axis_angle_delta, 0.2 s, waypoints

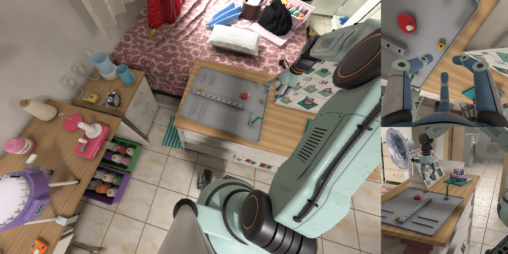R 569 -111 122, -1 -1 -100, -5 -100 1, 43, tips 0 -35 147, 23 14 147, -23 14 147. Base. Camera 26 225 704, 35 10 -93, 26 -96 0

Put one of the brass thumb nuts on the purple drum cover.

position: 0.6 1.3 -3.7; rotation: 0.46 -0.55 0.70 0.9; gripper: 3.2; thumb: 0.0 0.7 0.0; index: -0.4 -0.3 -0.1; middle: 0.4 -0.2 -0.1
base: 0.0 0.0 0.0
